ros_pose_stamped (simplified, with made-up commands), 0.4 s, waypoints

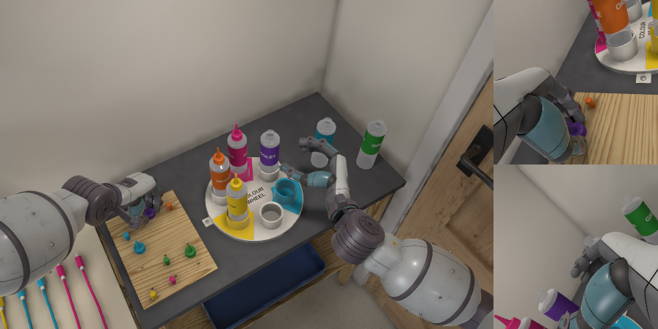R 706 -3 950, 73 66 -20, 67 -74 0, 63, tips 21 17 153, 34 99 154, 9 100 154. L 698 378 829, -1 -1 -100, -86 50 0, 19, tips 21 -38 153, 34 -77 154, 9 -77 154. Base. Camera 129 215 1757, 58 -10 -81, -18 -98 -1
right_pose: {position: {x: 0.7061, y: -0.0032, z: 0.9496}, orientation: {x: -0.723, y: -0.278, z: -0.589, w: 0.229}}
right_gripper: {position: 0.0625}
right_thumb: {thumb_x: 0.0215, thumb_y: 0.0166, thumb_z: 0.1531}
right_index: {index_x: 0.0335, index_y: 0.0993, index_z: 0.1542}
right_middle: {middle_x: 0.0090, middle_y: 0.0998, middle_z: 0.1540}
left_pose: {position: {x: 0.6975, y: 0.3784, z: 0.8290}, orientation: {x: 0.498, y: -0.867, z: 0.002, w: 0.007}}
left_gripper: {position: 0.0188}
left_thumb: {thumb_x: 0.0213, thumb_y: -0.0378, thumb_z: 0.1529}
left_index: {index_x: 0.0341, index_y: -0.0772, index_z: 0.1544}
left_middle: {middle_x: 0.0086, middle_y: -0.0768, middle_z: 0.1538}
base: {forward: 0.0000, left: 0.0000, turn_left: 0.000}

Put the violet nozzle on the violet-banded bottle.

right_pose: {position: {x: 0.7125, y: 0.0032, z: 0.9475}, orientation: {x: -0.723, y: -0.278, z: -0.589, w: 0.229}}
right_gripper: {position: 0.0627}
right_thumb: {thumb_x: 0.0217, thumb_y: 0.0167, thumb_z: 0.1532}
right_index: {index_x: 0.0335, index_y: 0.0995, index_z: 0.1542}
right_middle: {middle_x: 0.0090, middle_y: 0.1006, middle_z: 0.1540}
left_pose: {position: {x: 0.6975, y: 0.3784, z: 0.8369}, orientation: {x: 0.497, y: -0.868, z: 0.002, w: 0.007}}
left_gripper: {position: 0.0023}
left_thumb: {thumb_x: 0.0227, thumb_y: -0.0538, thumb_z: 0.1481}
left_index: {index_x: 0.0319, index_y: -0.0666, index_z: 0.1515}
left_middle: {middle_x: 0.0086, middle_y: -0.0692, middle_z: 0.1505}
base: {forward: 0.0000, left: -0.0001, turn_left: 0.000}
